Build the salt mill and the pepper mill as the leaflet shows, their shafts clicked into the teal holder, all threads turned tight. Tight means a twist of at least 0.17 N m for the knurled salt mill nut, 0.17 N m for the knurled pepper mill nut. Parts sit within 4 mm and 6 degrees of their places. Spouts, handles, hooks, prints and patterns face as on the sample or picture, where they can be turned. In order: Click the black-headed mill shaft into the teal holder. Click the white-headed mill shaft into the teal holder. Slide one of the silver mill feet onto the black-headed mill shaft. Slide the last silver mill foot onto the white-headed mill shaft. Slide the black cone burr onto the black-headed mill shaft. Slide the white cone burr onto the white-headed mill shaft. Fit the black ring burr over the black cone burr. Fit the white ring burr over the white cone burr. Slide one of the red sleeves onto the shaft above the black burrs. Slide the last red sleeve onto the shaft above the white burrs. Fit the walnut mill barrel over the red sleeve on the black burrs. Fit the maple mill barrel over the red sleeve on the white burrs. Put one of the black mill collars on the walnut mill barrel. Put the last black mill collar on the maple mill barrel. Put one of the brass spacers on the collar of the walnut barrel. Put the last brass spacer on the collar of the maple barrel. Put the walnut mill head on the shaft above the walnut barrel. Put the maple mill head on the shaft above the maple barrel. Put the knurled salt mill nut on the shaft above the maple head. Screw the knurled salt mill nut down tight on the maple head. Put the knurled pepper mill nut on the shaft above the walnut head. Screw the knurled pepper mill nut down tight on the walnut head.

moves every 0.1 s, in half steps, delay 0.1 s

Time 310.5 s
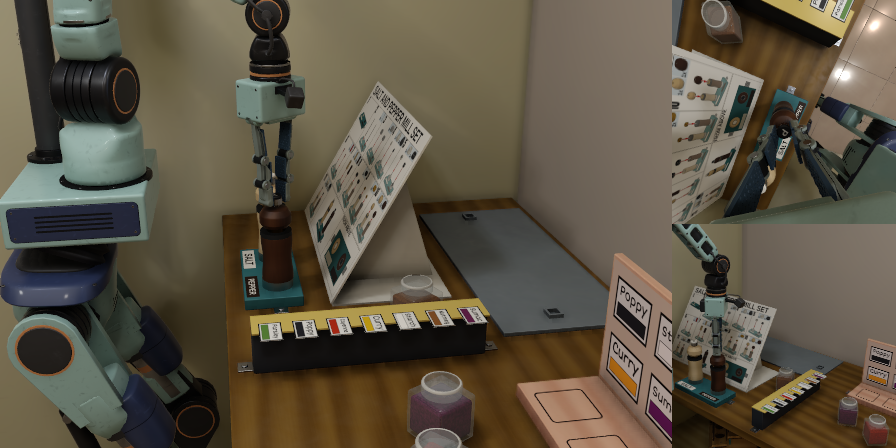C522 R475606552500600499422500437023e410476552

R500504500500610498500
R500504500500612498500
R500504502500612498500
R500504500500612498500
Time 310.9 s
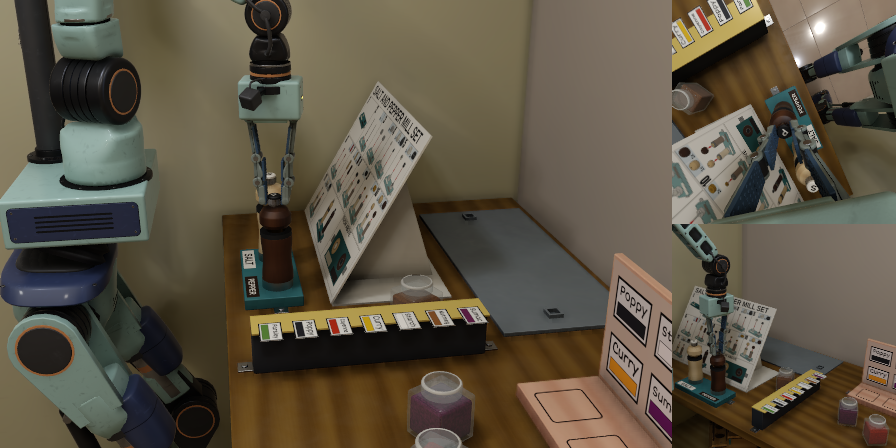C522 R475606552500600500401500514023e410476555

R500504500500612498500
R500504500498612498500
R500504500498606498500
R500504500500600498500
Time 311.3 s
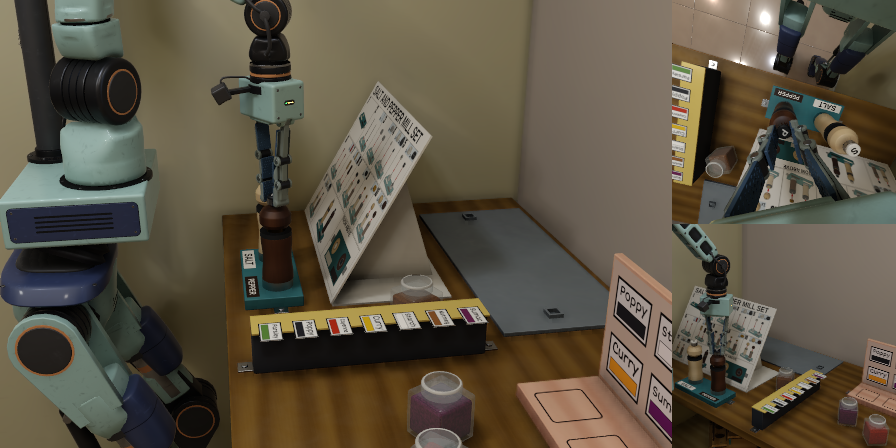C522 R475606552500600500444500583023e411476556

R500504500500574498510
R500504500500536500500
hold
R500500502
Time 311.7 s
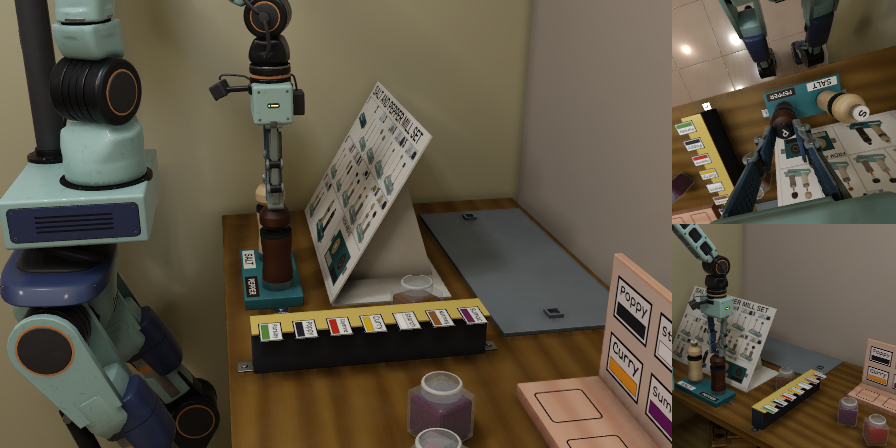C522 R475606552500600500485500599033e411476557

hold
hold
R500500500500460500500
R500500500500420500500
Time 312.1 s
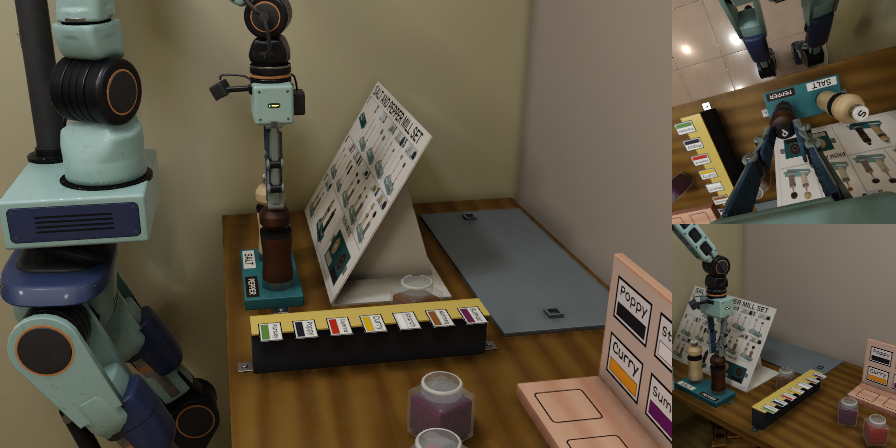C522 R475606552501600500481500598033e411476557

R500500502500400500500
R500500500500394502500e499500494
R500500500500388502500e499500492
R500500500500388500500
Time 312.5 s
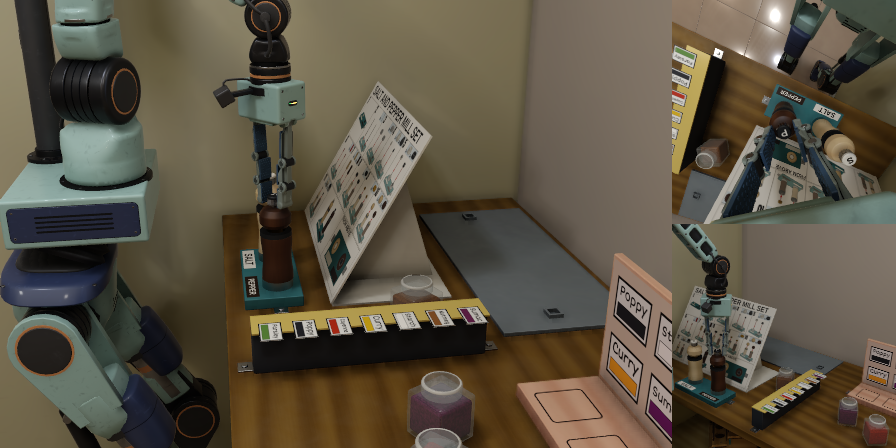C522 R475606552500600500419500559033e411476555

R498500500500388500500e496502458
R500500498500388502500
R500500500500388502500
R500500500500388502500e495522410
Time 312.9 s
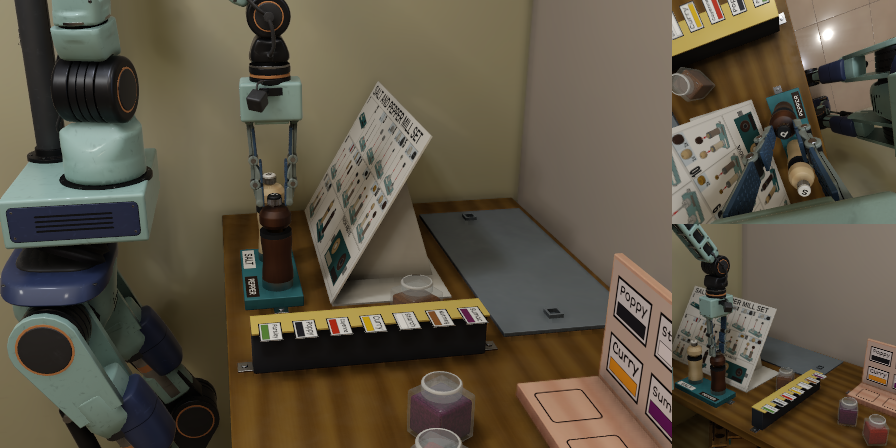C522 R475607552500600500402500479033e410476547

R500498498500388502500
R502498500500388500500
R500500500500390500500
R498500500500388502500
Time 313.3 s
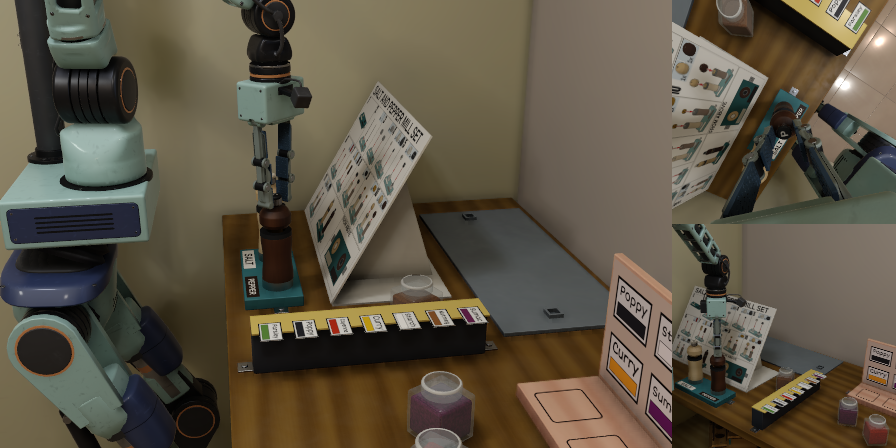C522 R475606552501600500450500413033e409482528

R500500500498390502500e514546413
R502500500498388502500
R500500500500388502500
R500500500500390502500
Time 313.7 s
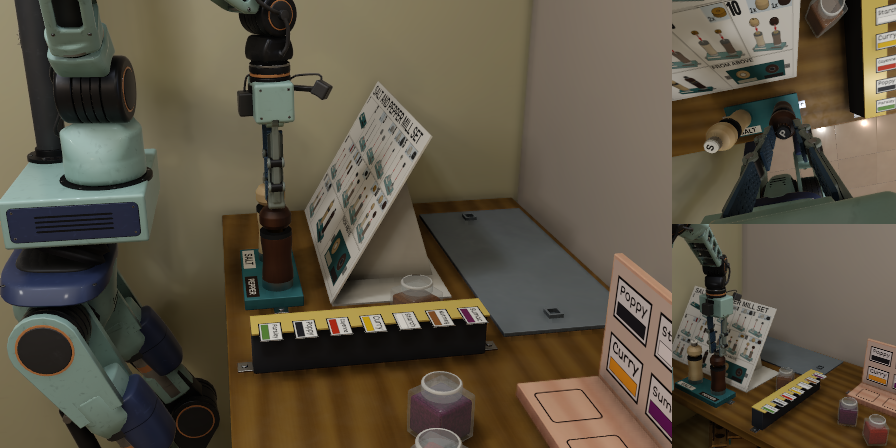C522 R474606552500600499531499405033e412492509

R500500500500390502500
R500500500500390502500e522562440
R500500500500390502500
R500500502498390500500
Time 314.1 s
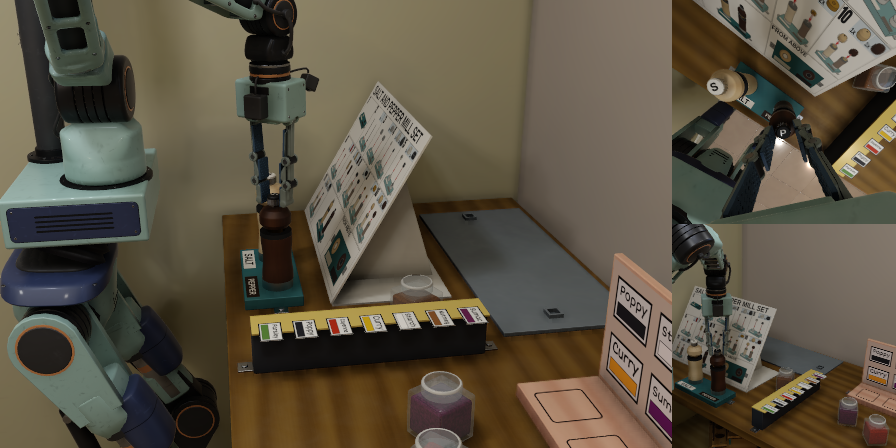C522 R474606552500600500591500458033e416505495

R500502502498388500500e524564458
R500500500498388502500
R500500498500390502500
R498500500500386502500
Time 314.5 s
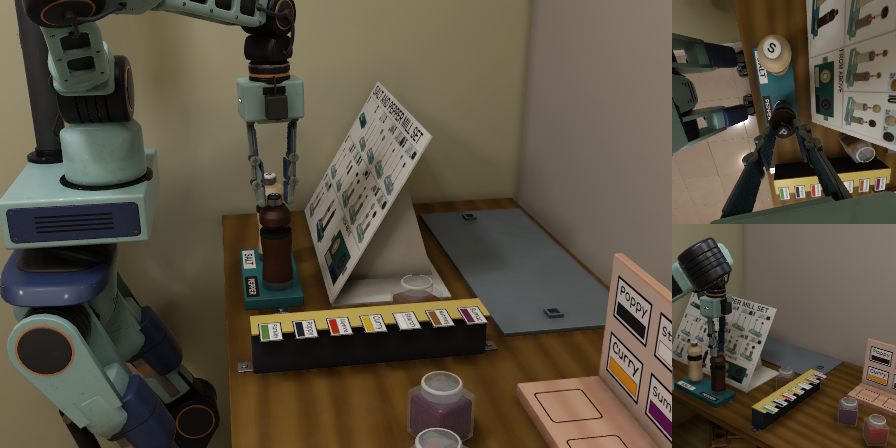C522 R474606552501600500592500539033e420518486

R498500502498390502500e527560476
R500500502498390502500
R500500500498388502500
R500500498498388502500
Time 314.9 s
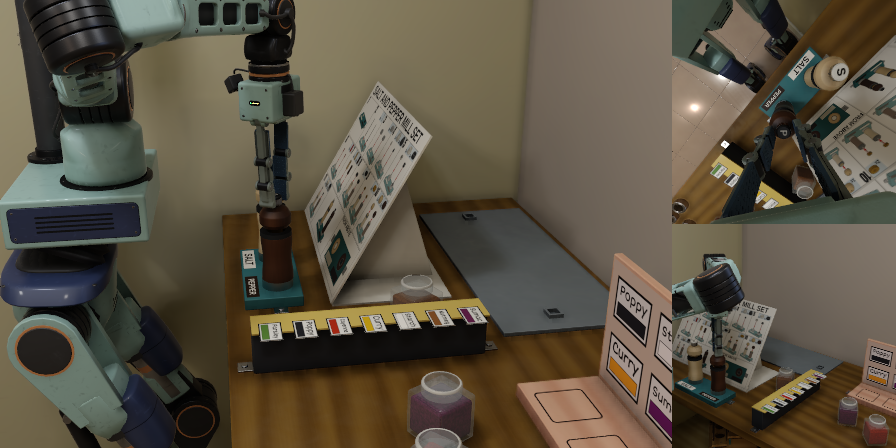C522 R474606553501600500532500595033e425532480

R500502500500390502500e522558487
R500502502500388502500
R500500500498398502500
R500500500498410500500e520542497
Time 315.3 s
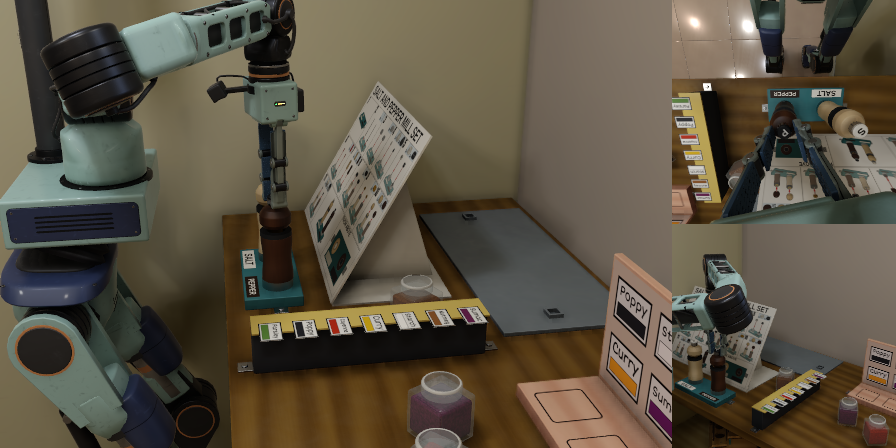C522 R474606553500600500452500588033e430544477

R500500500500446500500
R498500500500480502500
hold
R500500502
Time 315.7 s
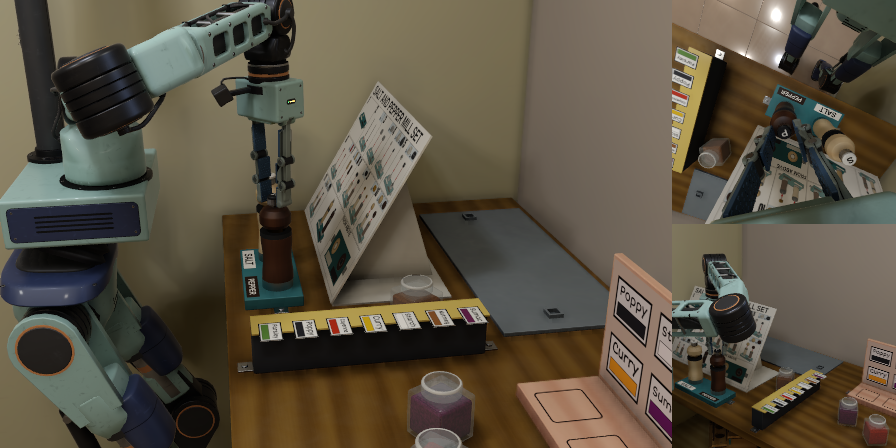C522 R474606553500600500426501567033e432550477

R500500500500502500467
R500500500
hold
hold
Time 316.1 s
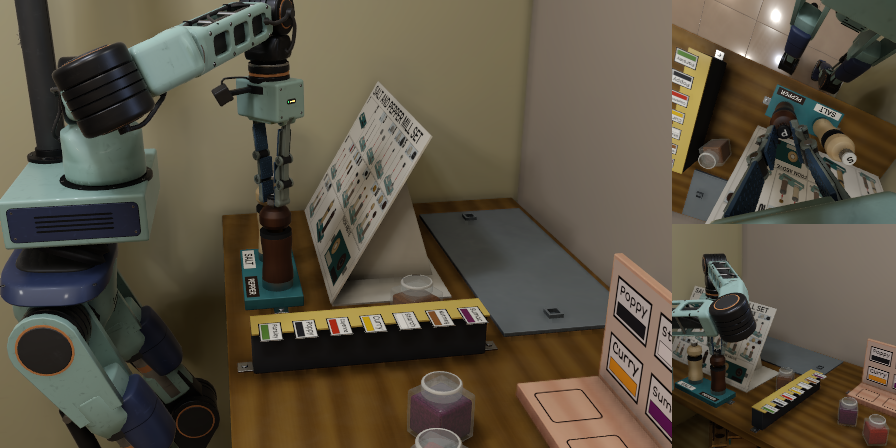C522 R474606553500600500426501568024e433549477

hold
hold
R500500500500506500500
R500500502500538498500
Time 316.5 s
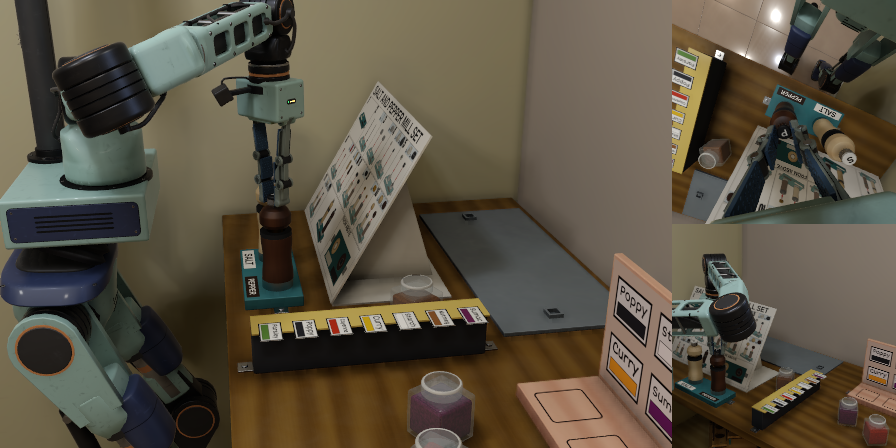C522 R474606553500600499427501568023e433549477

R502500502500572498500
R502500502502596498500e483458507
R502502500502606498500
R502502500499610496500e477448509
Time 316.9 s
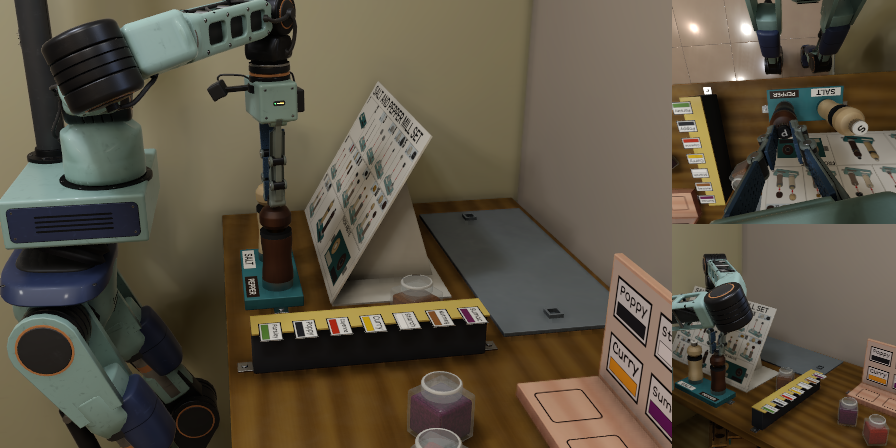C522 R474606553500600500484500599023e429540478

R502502502499612496500
R502502500500610498500
R502502500500612498500e480444519
R502502500500612498500
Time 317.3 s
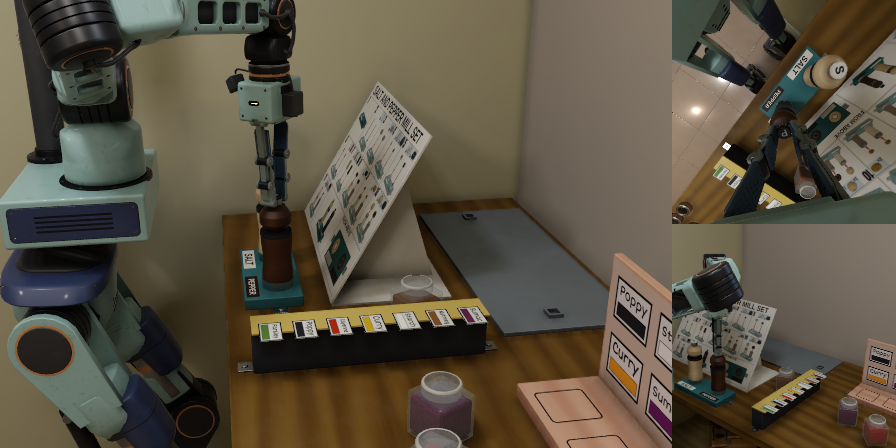C522 R474606553500600500554500584023e425531480

R502502500500612498500
R502502500500612498500e476440530
R500502500499612496500
R500502500499612496500
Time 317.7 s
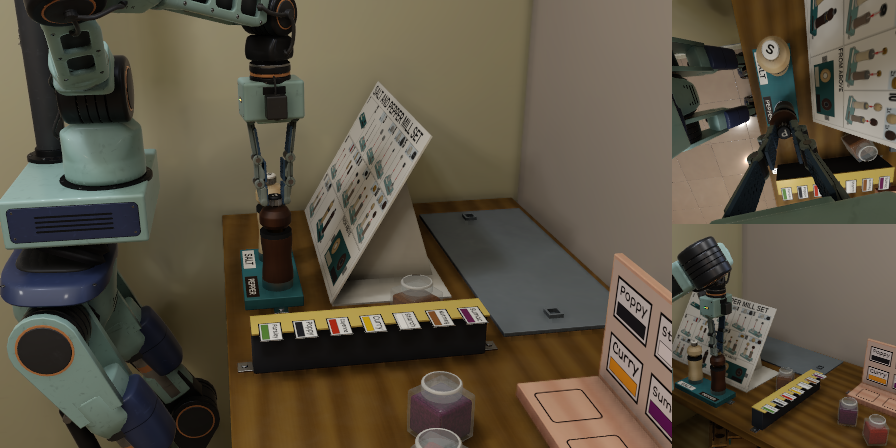C522 R474606553500600500599500516023e421518486

R502502500500610498500e480442541
R502502500500612498500
R500502500500610498500
R500502500499612496500e478440558
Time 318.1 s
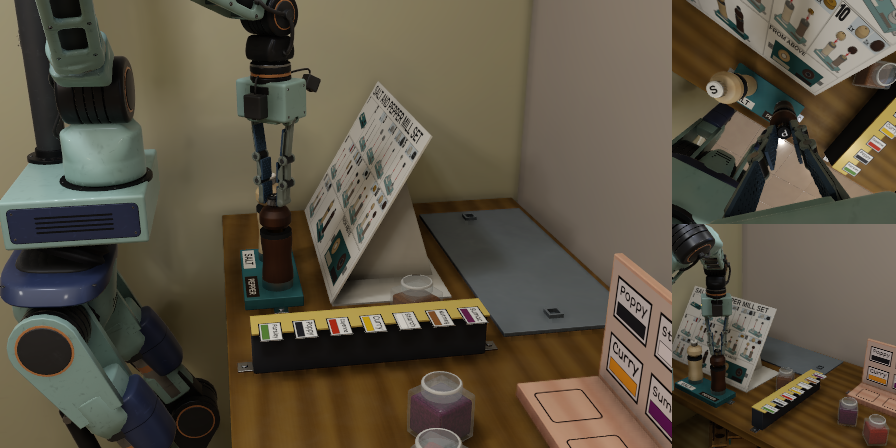C522 R474606553500600500572500430023e415501499

R500502500499612496500
R500502500500612498500
R500502500498610498500
R500502500498610498500
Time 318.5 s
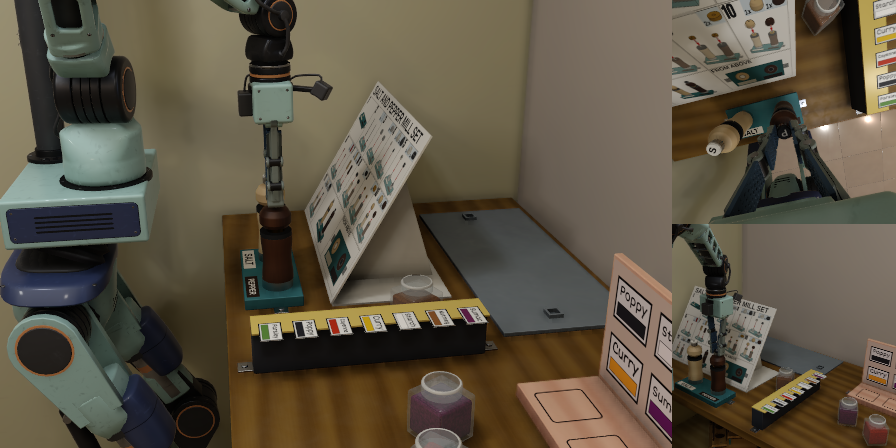C522 R474606553500600500507500400023e412492509

R500502500500612498500e492454584
R500502500500610498500
R500504500500612498500
R500504502498610500500e501472589
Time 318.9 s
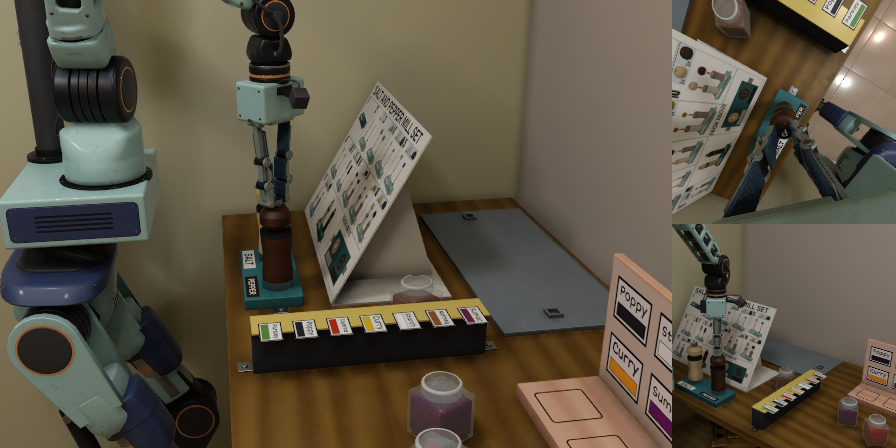C522 R474606552501600500423501436023e410480532

R500504502498610500500
R500504502500612498500
R500504502500612498500
R500504502500612498500
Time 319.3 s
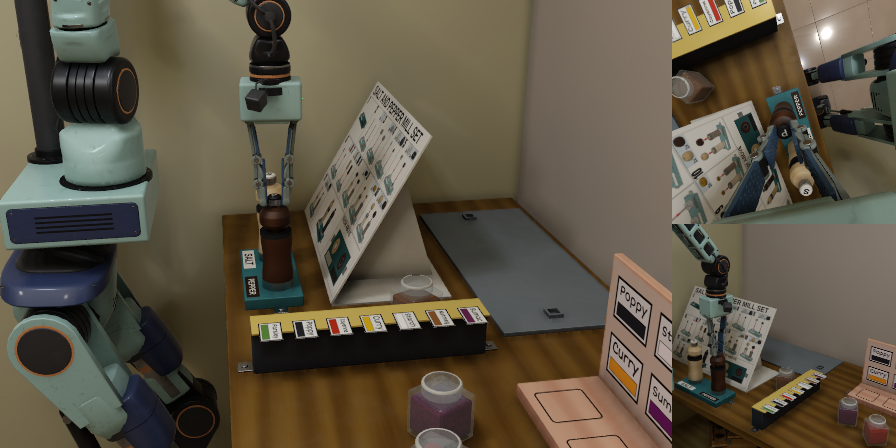C522 R475606552500600500401500513023e410477550

R500504502500612498500
R500504502500610498500
R500504502500612498500
R500504502500602498500
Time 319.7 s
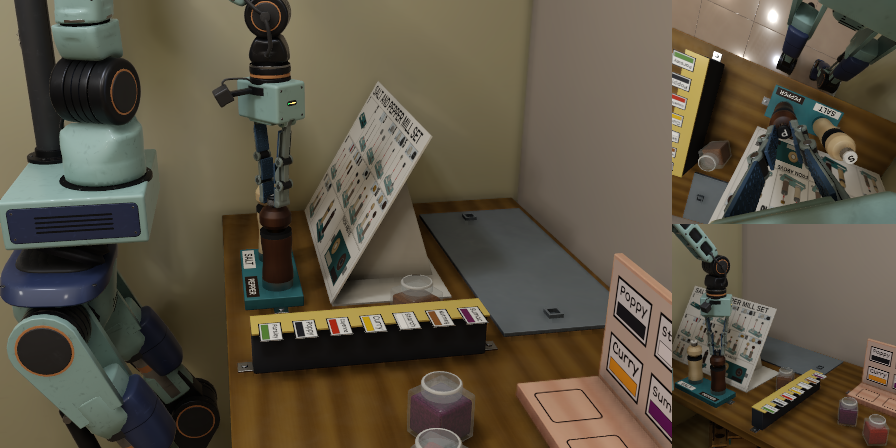C522 R475606552500600500435501576023e411476555

R500504502500588498510
R500504502500552500500
R500504500500518500500
hold
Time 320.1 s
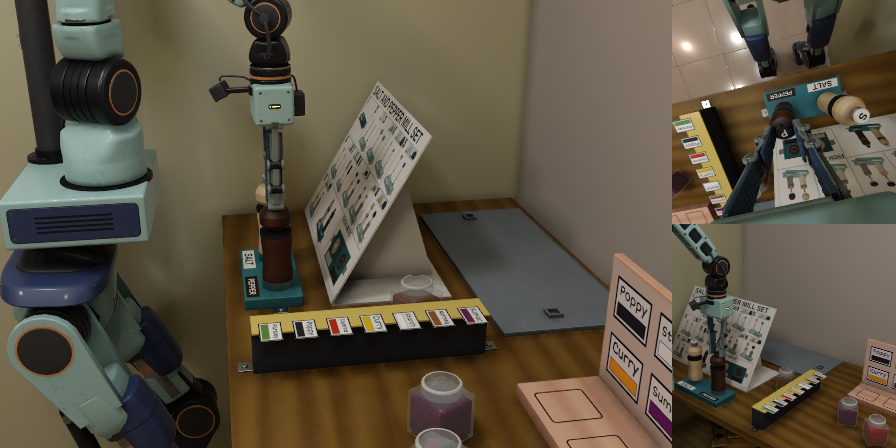C522 R475607552500600500482500598033e411476557

hold
hold
R500500502
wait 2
R500500500500464500500e503498508
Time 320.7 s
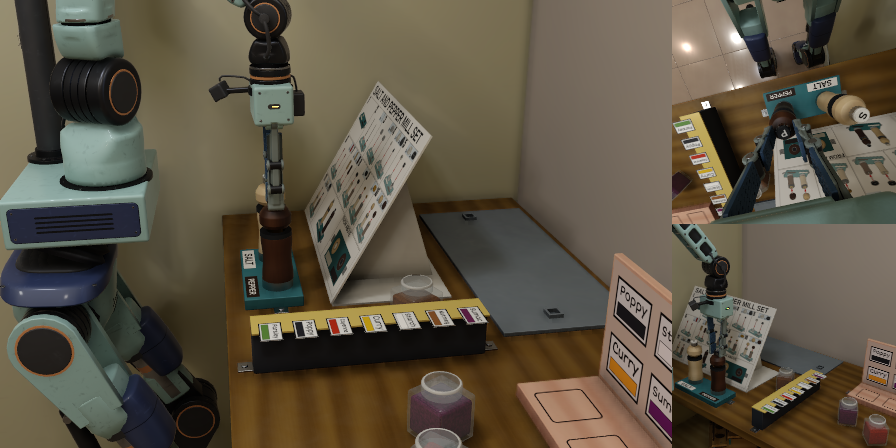C522 R475607552501600500482500598033e411476557

R500500500500428500500
R500500500500406502500
R500500500500394502500
R500500500500390500500
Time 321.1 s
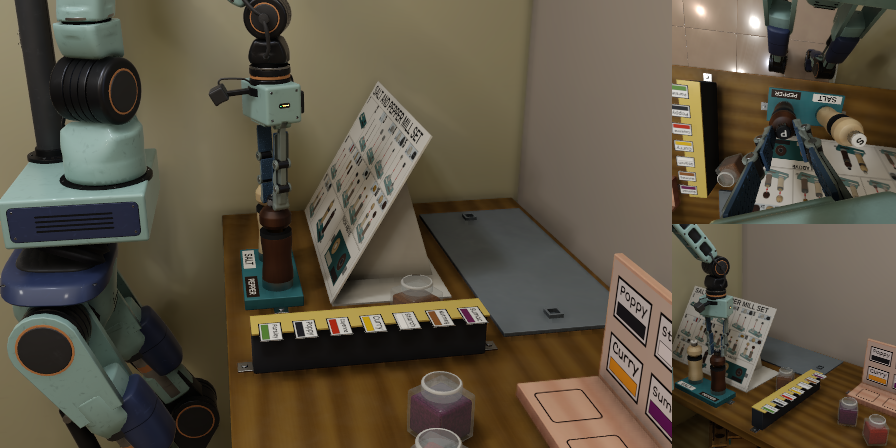C522 R475607552500600500442500581033e412476558

R500500500500388500500
R500500500500390502500
R500500500500388502500
R500498500500388502500e493514412
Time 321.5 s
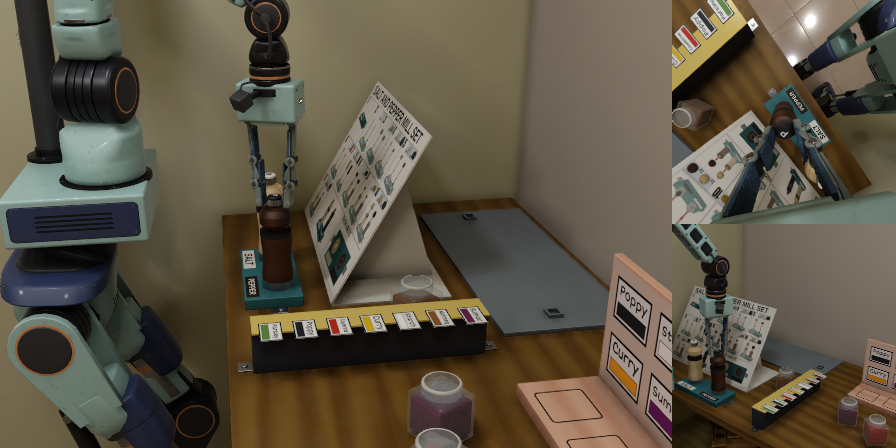C522 R475607552501600499401501512033e411476553

R498498498500390502500
R500500500500390500500
R500500500500390500500
R500500500500390502500
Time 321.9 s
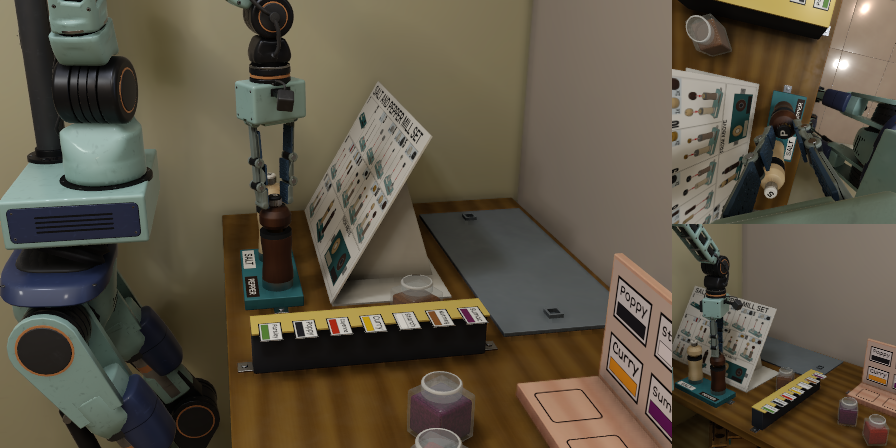C522 R474607553501600500425500434033e410480534

R500500500500388502500
R500500500500390502500e512546411
R500500500498390502500
R502500500498390502500
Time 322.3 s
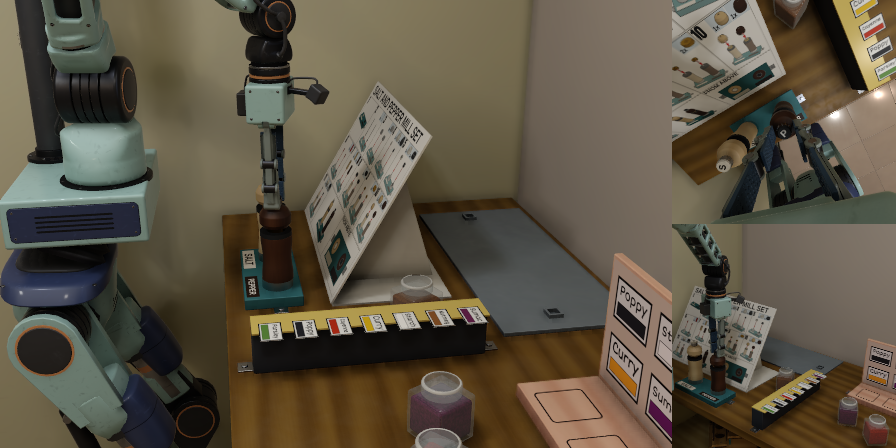C522 R474607553500600500499500400033e411488515

R500500500500390502500e516560427
R498500500500388502500
R500500500500390500500
R500500500500390502500
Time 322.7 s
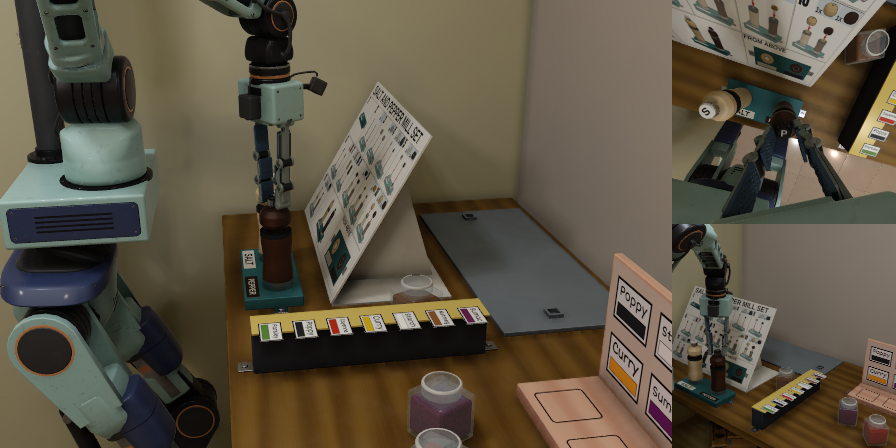C522 R474607553501600500580499439033e415504496

R500500500498388502500e523564450
R500500500498390502500
R500500502498390502500
R500500500500388502500
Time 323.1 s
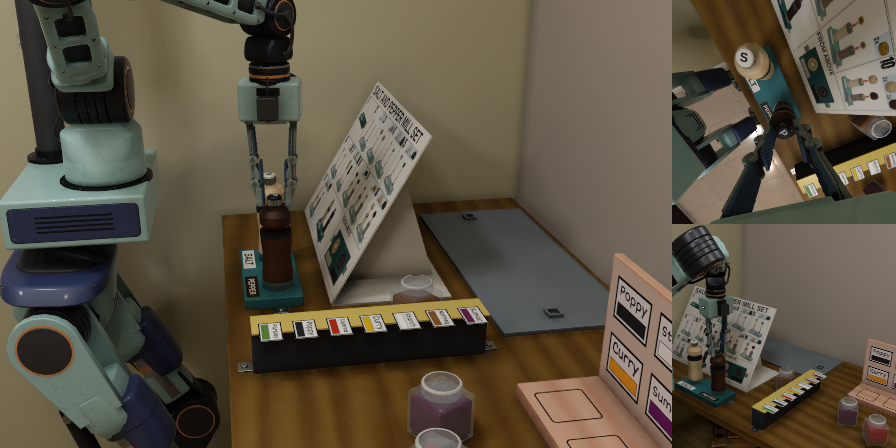C522 R474607553500600499598500518033e420517487

R500502500500388502500e523564466
R500500500500390502500
R500500502498390502500
R498500502498400500500e522552483
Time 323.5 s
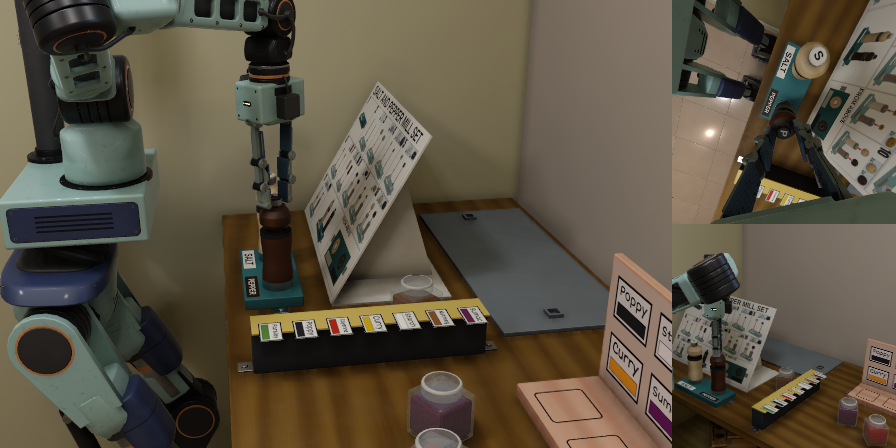C522 R474607553500600500553500585033e425530481

R500500500500416500500
R500500500500450502500
hold
R500502500500498500500
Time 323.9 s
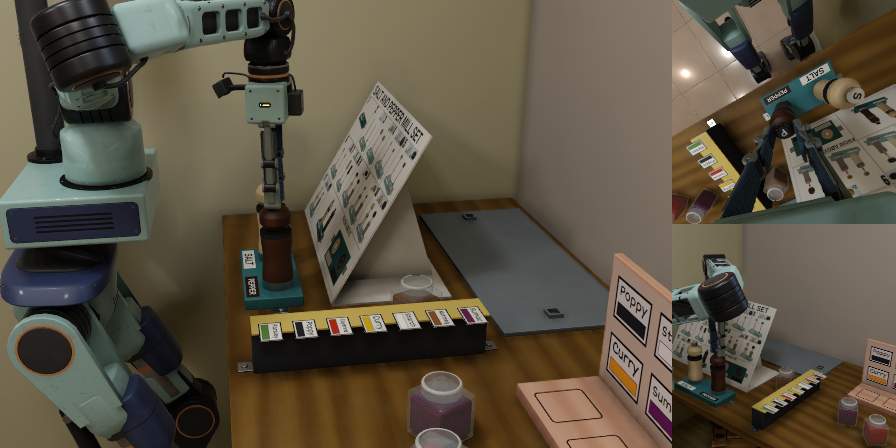C522 R474607553501600500506500600033e427536479

hold
R500500500500500500500
R500500500500500500495
hold
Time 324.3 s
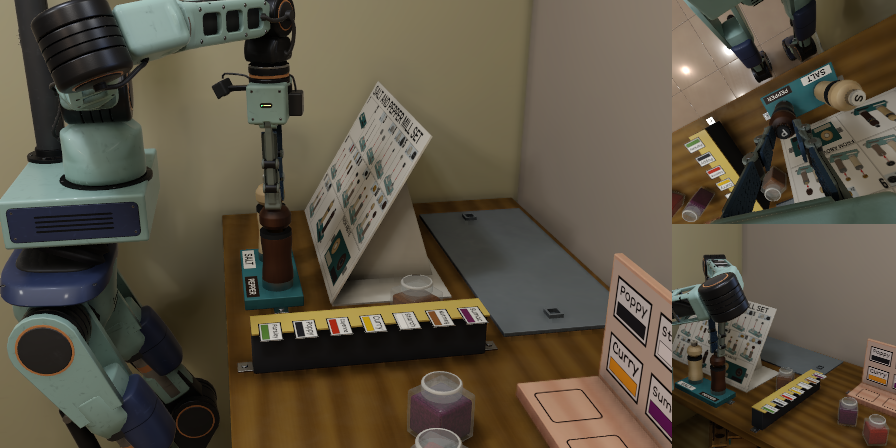C522 R474607553501600500505500600033e428537479

R498500498500500500468
hold
hold
hold
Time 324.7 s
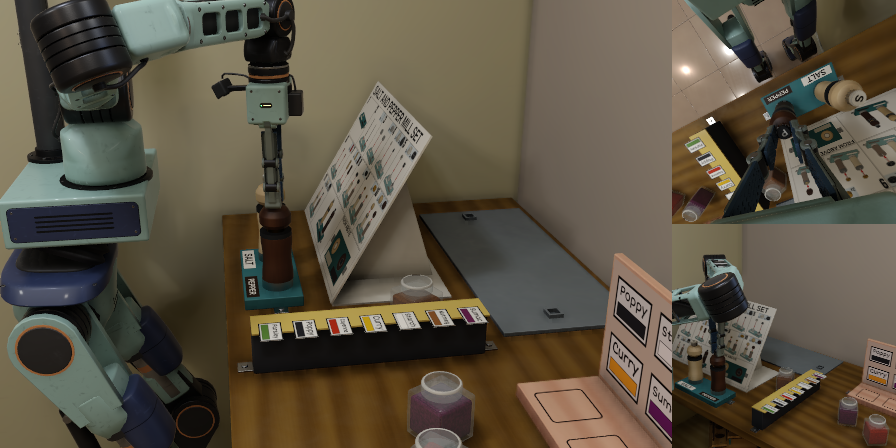C522 R474607553501600500505500600024e427537479

R500500500500506500500
R500500500500536500500
R500500500500568500500
R500500500500592498500e482454515
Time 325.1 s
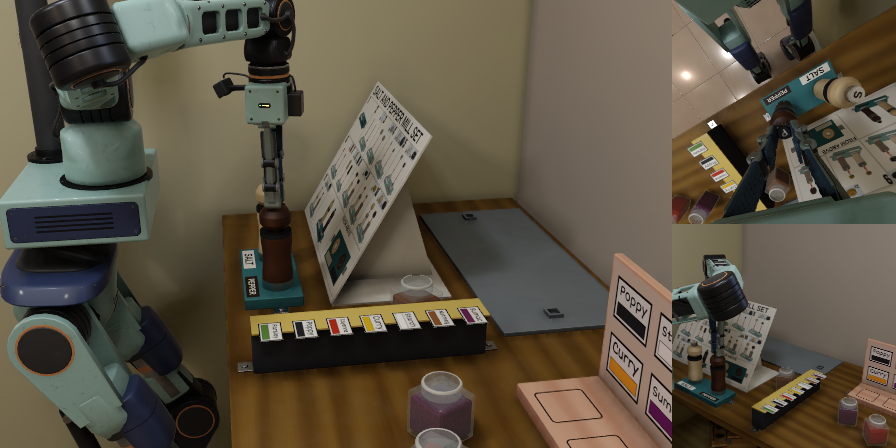C522 R474607553500600500523500597023e426532480

R500500500500604498500
R500500500500610498500
R500500500500614498500e478440527
R500500500500612498500
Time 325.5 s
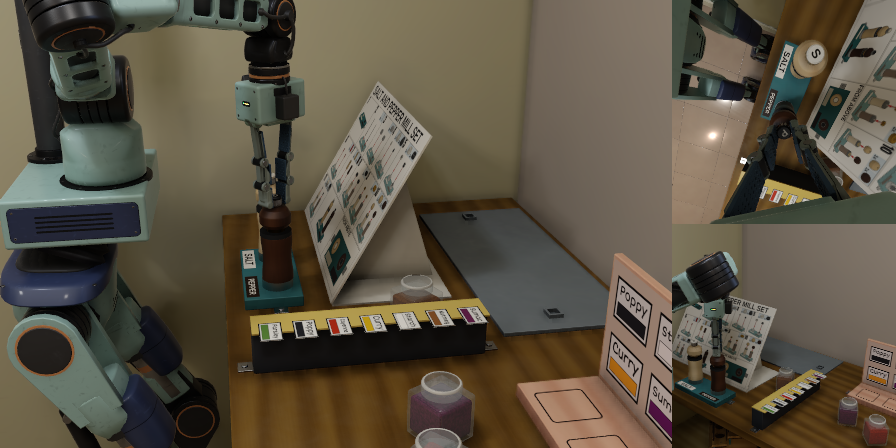C522 R474607553500600500585500553023e421520485

R500500500500612498500
R500500500500610498500
R500500500500610498500e478442542
R500500498500612498500
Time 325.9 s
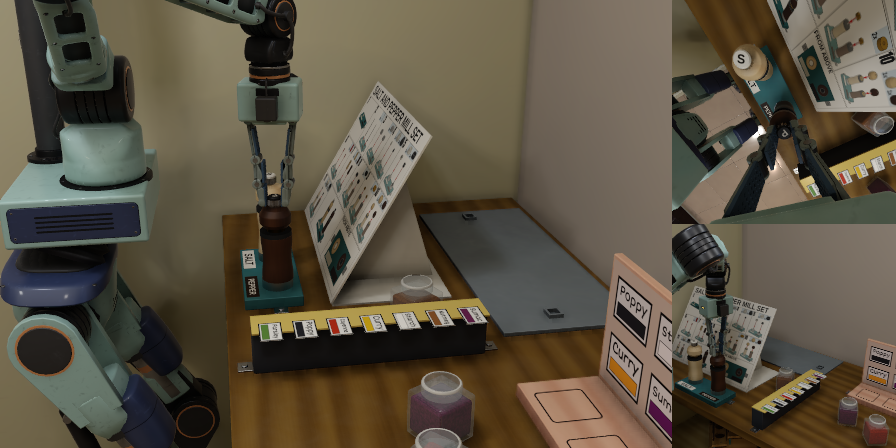C522 R474607553500600500599500483023e418510491

R500500498500614498500
R500500500500614498500
R500500500500616498500e483442565
R500500500499612496500
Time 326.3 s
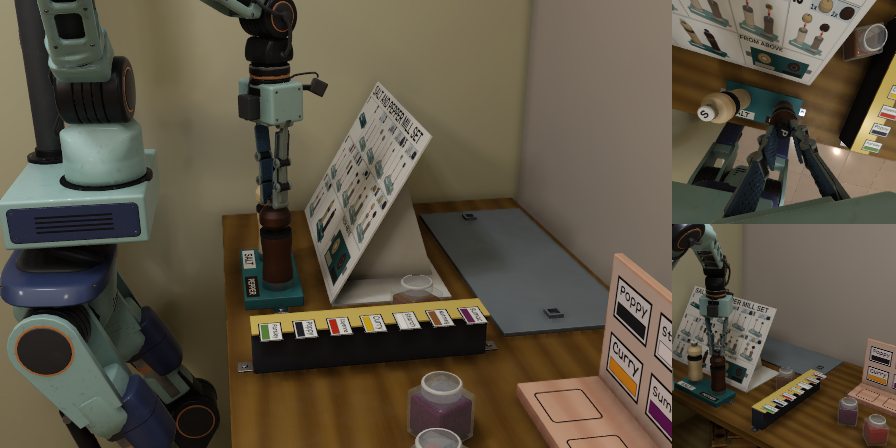C522 R474607553500600499545500411024e413494507

R500500500499612496500
R500500500500614498500
R500500500500612498500
R500500500500612498500e494462586
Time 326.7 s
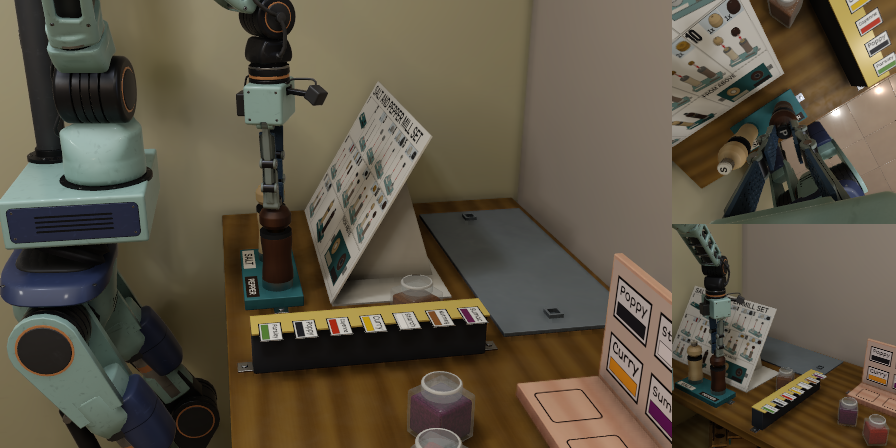C522 R474607553500600500474500403024e411486520

R500500500500614498500
R500500500500612500500
R500500500500612500500
R500500500500614500500
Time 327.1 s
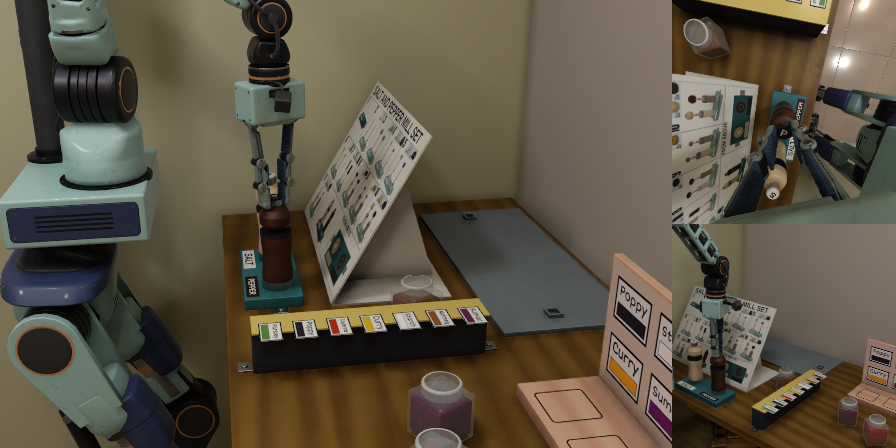C522 R474607552501600500411501454024e410478538

R500500500500612498500
R500500500500614500500
R500500500500614500500
R500500500500614500500
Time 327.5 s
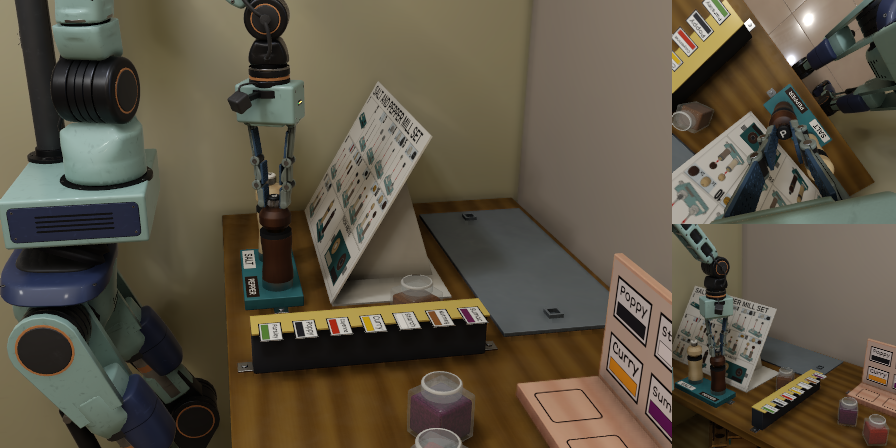C522 R474607552501600500406501535024e411476556

R500500498500610498500
R500500500498600498500
R500498500498586500510
R500498500500554500500
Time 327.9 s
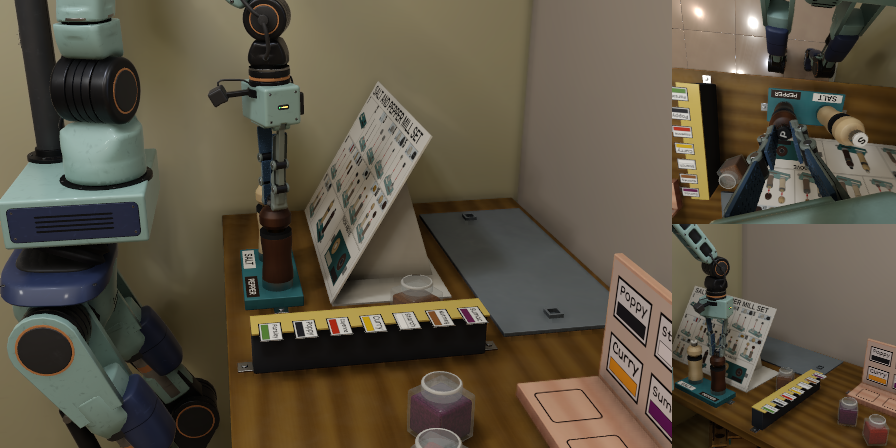C522 R474607552501600499467501594024e412476558

R500500500
hold
hold
R500500500500500500500
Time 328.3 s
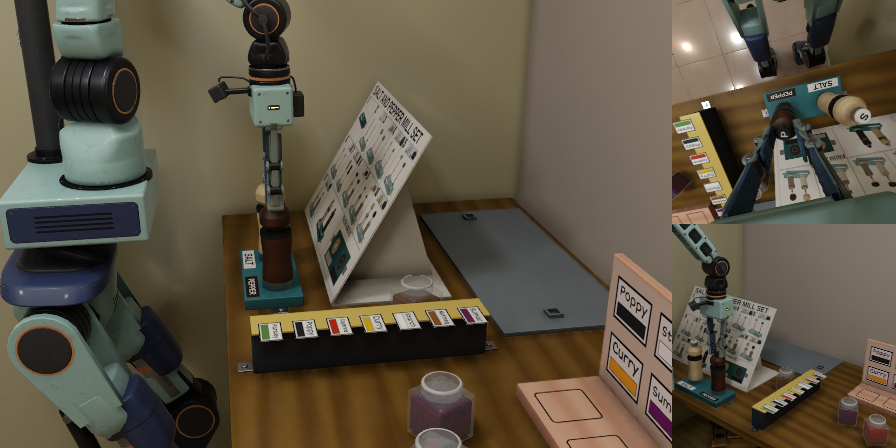C522 R474607552501600500482500598033e411476557

hold
hold
hold
R500480502500500500512e482502472
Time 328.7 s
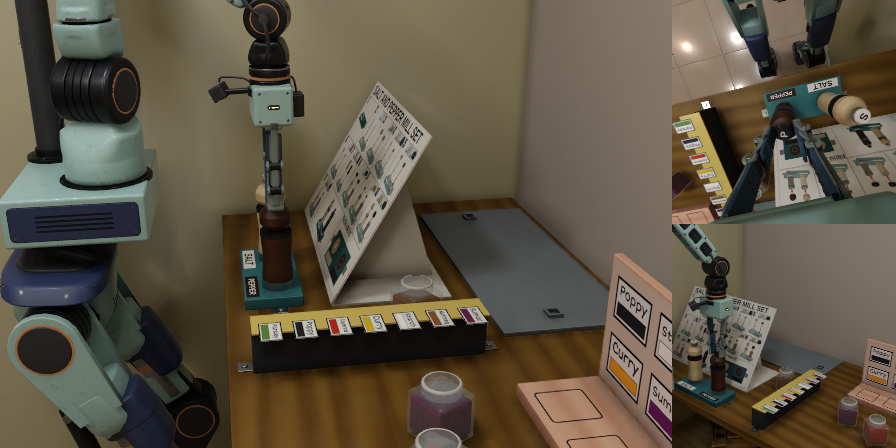C522 R474607552501600500482500598033e411476557

R500460500e464502459
R499448496500500500527e456502472
R498444500e458502490
R501440504e459500498
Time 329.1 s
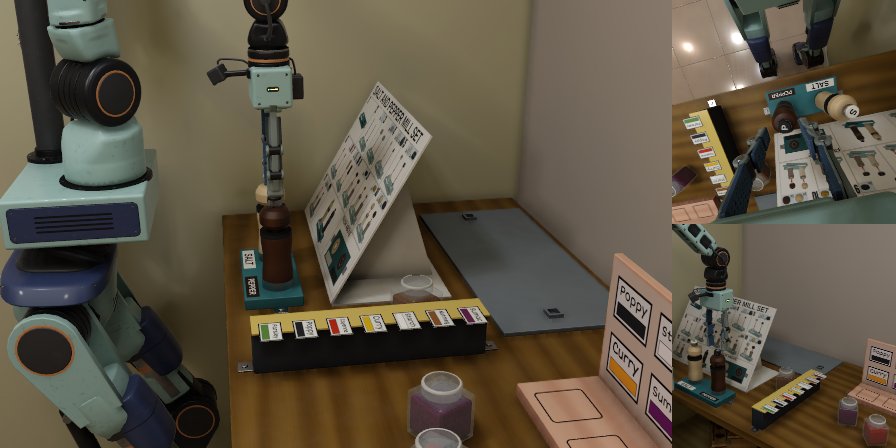C522 R474599552501600500482501598058e405476551

R500440502e464502499
R500444502e469502498
R500452500e477502497
R500472500
